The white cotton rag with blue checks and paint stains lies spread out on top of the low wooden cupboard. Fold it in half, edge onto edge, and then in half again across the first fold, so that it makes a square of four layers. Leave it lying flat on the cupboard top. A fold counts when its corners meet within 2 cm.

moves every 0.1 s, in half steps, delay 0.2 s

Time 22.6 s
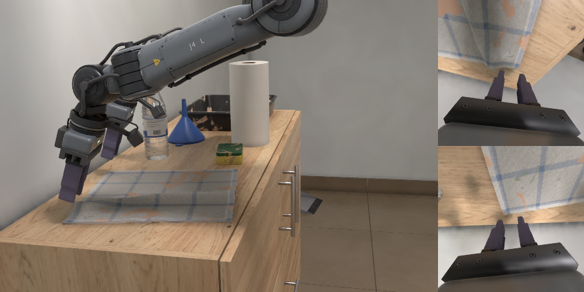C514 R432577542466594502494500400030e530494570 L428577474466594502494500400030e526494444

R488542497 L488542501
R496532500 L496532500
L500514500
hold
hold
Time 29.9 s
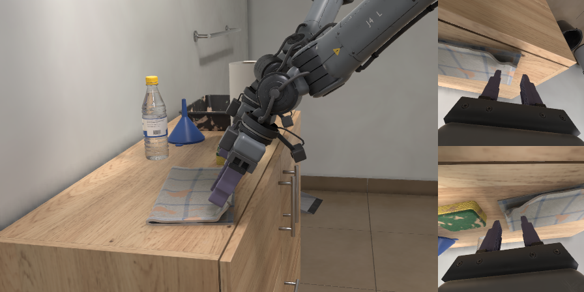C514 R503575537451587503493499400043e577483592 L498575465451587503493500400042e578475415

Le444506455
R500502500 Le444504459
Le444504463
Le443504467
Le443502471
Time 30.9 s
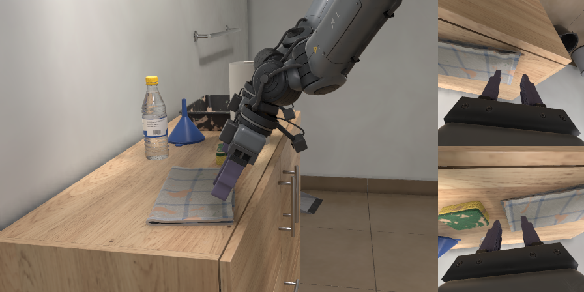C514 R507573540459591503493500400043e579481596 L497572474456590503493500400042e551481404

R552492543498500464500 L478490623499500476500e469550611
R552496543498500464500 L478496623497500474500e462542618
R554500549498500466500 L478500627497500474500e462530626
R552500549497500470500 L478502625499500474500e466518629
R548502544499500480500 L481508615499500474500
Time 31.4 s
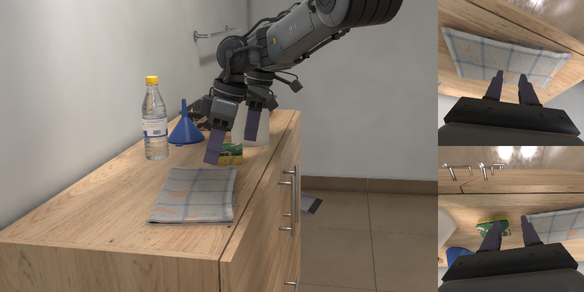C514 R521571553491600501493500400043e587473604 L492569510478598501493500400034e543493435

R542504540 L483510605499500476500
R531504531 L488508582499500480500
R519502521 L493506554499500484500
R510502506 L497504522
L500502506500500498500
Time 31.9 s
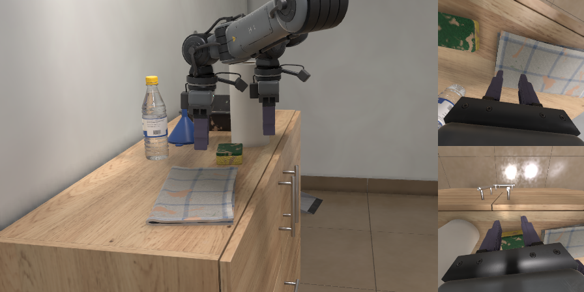C514 R531572563500600500493500400043e596466603 L488572535499600500493500400034e536492465

hold
hold
L500500500502500500500
L500500500e495504488
Le487504479
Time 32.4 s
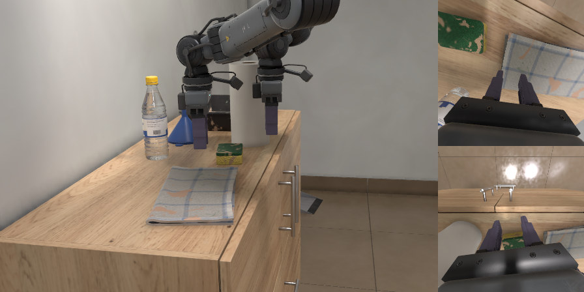C514 R532572564500600500493500400043e596466603 L488572536500600500493500400034e536492466

Le487504481
Le489504483
L502514500
L502536498500498500500e496500504
L502550498
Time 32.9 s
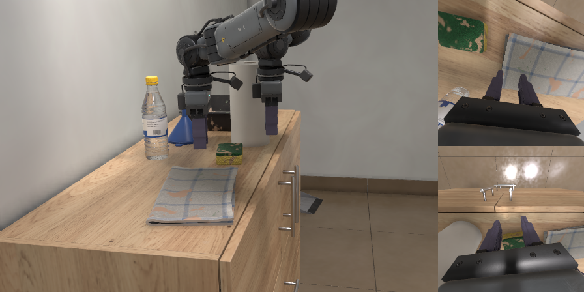C514 R532572563500600500493500400043e596466603 L488573536500600500493500400034e533493462

L500552498502498500500
L500544500
L500536500500498500500e488496509
L498522500e486498501
L498508500
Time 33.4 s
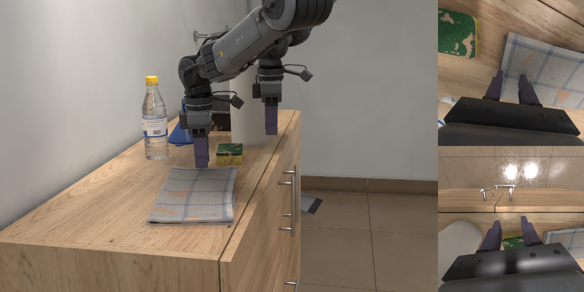C514 R532572564500600500493500400043e596466603 L488586535500600500495500400034e531492466

hold
hold
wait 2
L500504500
hold
L500502500500500500491
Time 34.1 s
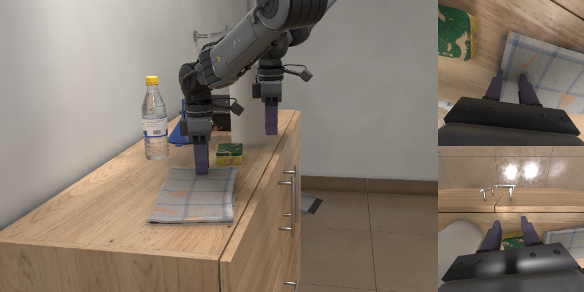C514 R532572563500600500493500400043e596466603 L488587535500600500495500400034e530492466

L502504500
L500504498500500500490
L500504496
hold
L500504494500500500490
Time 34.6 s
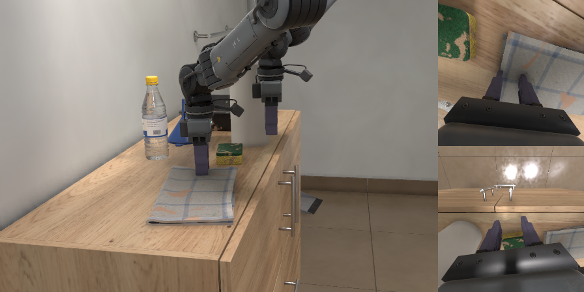C514 R532572563500600500493500400043e596466603 L488587535500600500495501400030e530492466

L500504494500500500490
L502506494500500500492
L502506494500500500493
L502504494498500500493
L502506494
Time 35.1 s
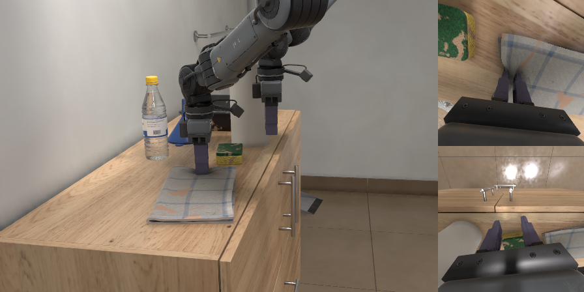C514 R532572564500600500493500400043e596466603 L488588535500600501495501400015e531492465

L500506498500500500495
R500500500 L500506496500500500495
L502506496
hold
hold
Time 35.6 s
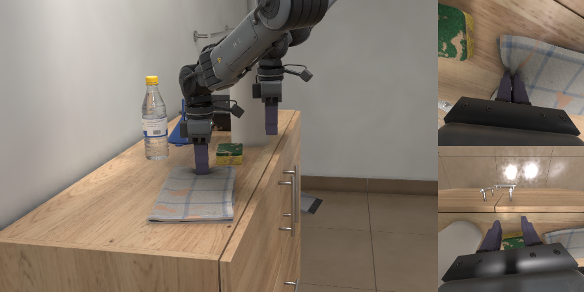C514 R532572564500600500493500400043e596466603 L488588535500600501495501400009e530492465

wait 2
L502490494498500498500
L500472492
L499454484
L499440472
L498436454
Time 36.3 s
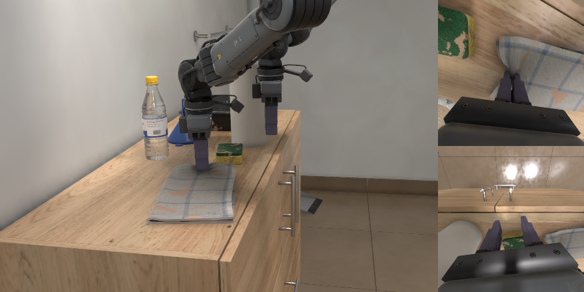C514 R532572564500600500493500400043e596466603 L488582533500600500495500400009e532493461

L497438438
L494448424500502500500
L494458414
L494472412508502498500
L494484414518500497500
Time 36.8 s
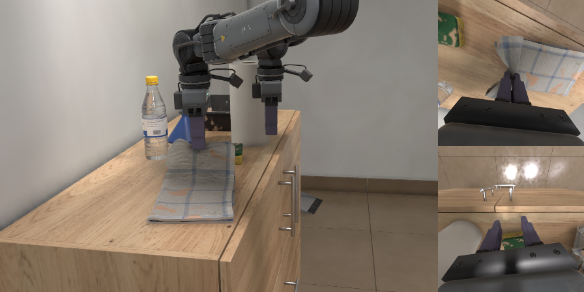C514 R532572563500600500493500400043e596466603 L487565512500600502494502400009e539494443

L498496426518500499500
L497502442512500501500
L496502468506500500500
hold
hold
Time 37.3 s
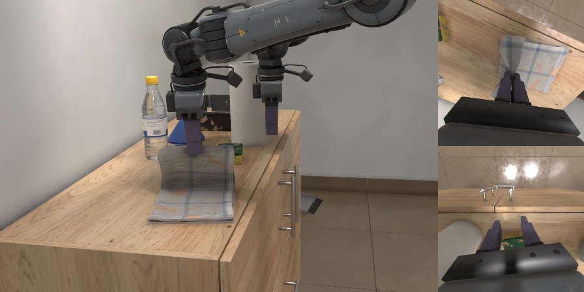C514 R532572563500600500493500400043e596466603 L486564497502599514494514401009e560490444

hold
hold
hold
hold
hold
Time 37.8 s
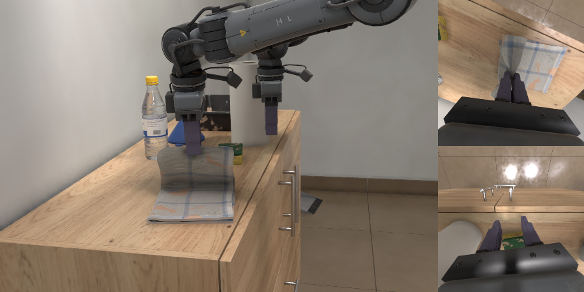C514 R532572563500600500493500400043e596466603 L486564497502599513494513401009e560490443

hold
hold
hold
Le498500494
Le493502486
Le489502483
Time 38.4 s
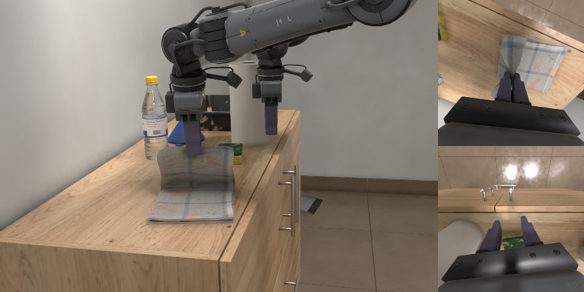C514 R532572564500600500493500400043e596466603 L486564497502599513494513401009e560490443

L498500500502500500500e487502485
Le485504487
Le483504487
Le479504485
Le477504485
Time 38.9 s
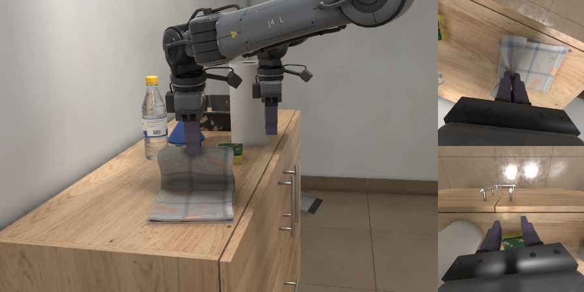C514 R532572563500600500493500400043e596466603 L486565497501599514494514401009e555491438

L497504480510498500500
L496510452524498499500e545490522
L501522434534498500500e544492534
L497534430534498500500e517498521
L497544440532500498500
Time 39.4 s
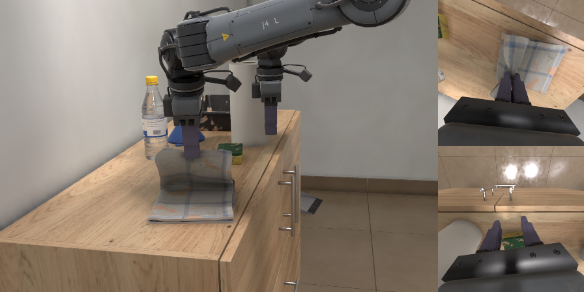C514 R532572564500600500493500400043e596466603 L485566490501597526495526403009e559490440

L498550452530500497500
L498550464524500499500
L499544478516500501500
L498534492508500500500
L500526498502500500515
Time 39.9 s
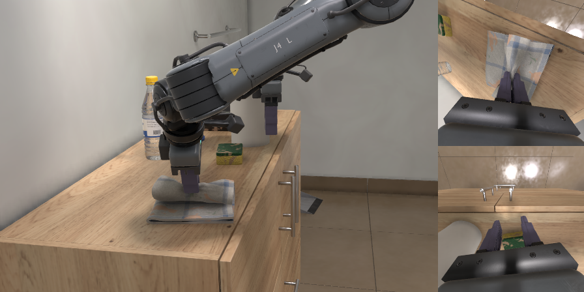C514 R532572563500600500493500400043e596466603 L485580476502585552496552415009e553492437

L500516498
hold
L500502500
hold
hold
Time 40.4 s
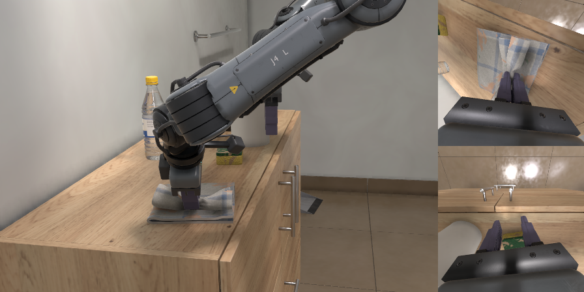C514 R532572563500600500493500400043e596466603 L485584476502585553496553415024e551492436

hold
hold
L500492500484498499540
L500482500470498501540
L502480502464500500540
L500486500462500502540
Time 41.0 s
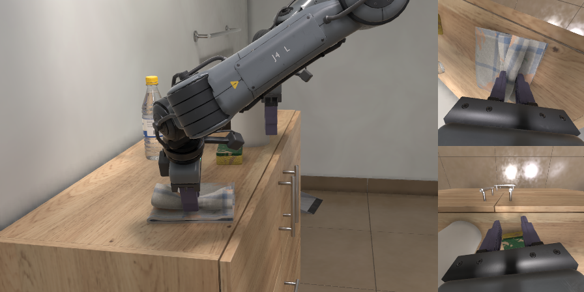C514 R532572564500600500493500400043e596466603 L485581476501592540497540408027e555491437

L498490498462500502540
L500496496462500500540
L499500488464500502527
L499502478470500503500
L500502464482500501500
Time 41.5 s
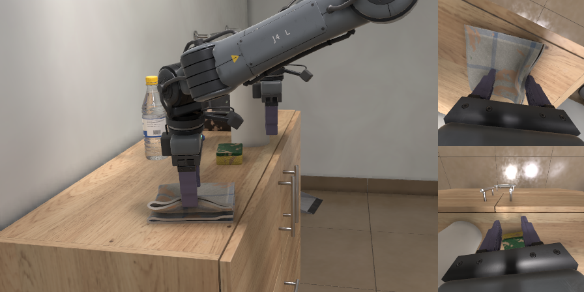C514 R532572564500600500493500400043e596466603 L485580475500600508496508400069e555490428

L494498462494500500511
L477476489
L459458526
L445476557
L441504567
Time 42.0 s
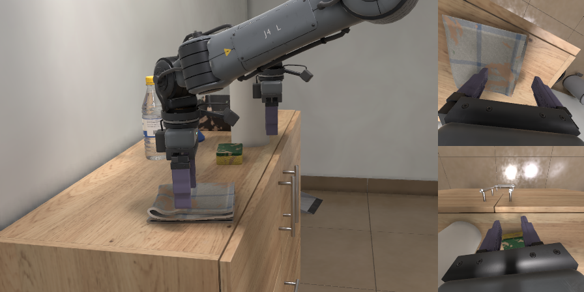C514 R532572563500600500493500400043e596466603 L480575471500600500496500400094e552491428

L455528554
L474542533
L491544514
L498538504
L500530500
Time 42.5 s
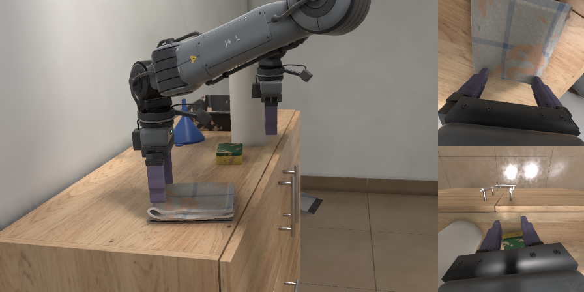C514 R532572564500600500493500400043e596466603 L470582483500600500496500400094e538494435

L500522500
L500512500
hold
hold
L504468490
L511428479500498502500
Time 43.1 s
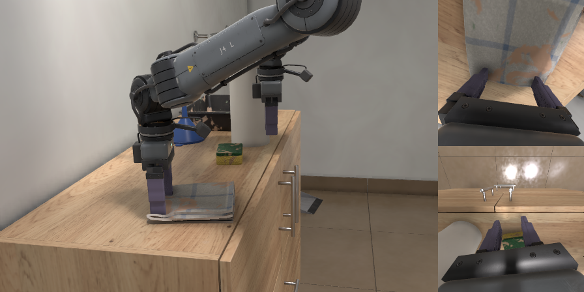C514 R532572563500600500493500400043e596466603 L470586483500600500496500400094e536494435

L522410457
L527406443
L527420439
L525442445
L516470467
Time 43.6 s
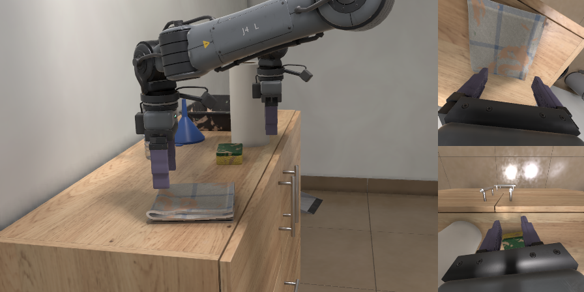C514 R532572563500600500493500400043e596466603 L475565472499600501497501400094e554491434

L505490488
hold
hold
hold
hold
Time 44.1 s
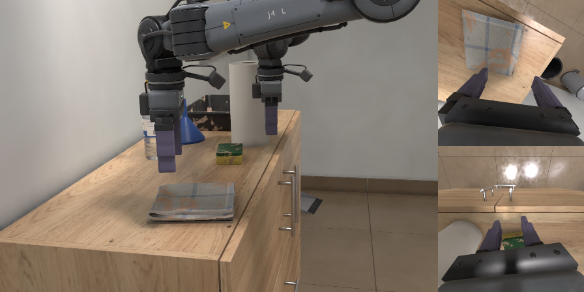C514 R532572564500600500493500400043e596466603 L477561468499600500497500400094e558490436

hold
hold
hold
hold
hold
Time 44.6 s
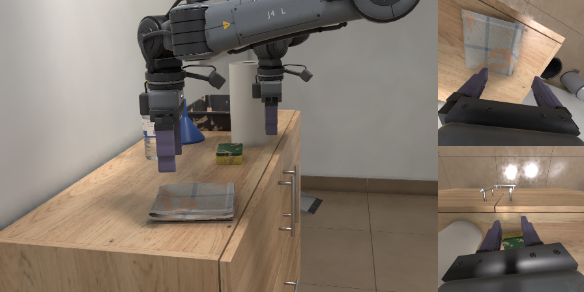C514 R532572564500600500493500400043e596466603 L477561468499600500497500400094e558490436

hold
hold
hold
hold
hold
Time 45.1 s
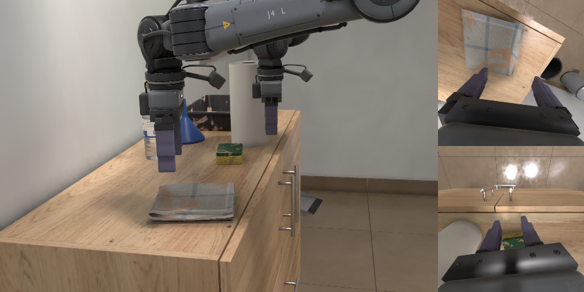C514 R532572564500600500493500400043e596466603 L477561468499600500497500400094e558490436

done
